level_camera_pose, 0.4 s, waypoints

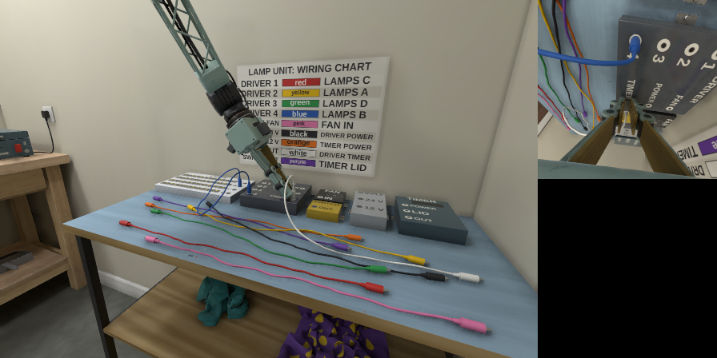R 54 247 711, 56 79 -24, 39 1 92, 12. Camera 1155, 0 29 96, 100 0 0
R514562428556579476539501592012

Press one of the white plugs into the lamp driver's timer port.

R514562427556580477539500592023
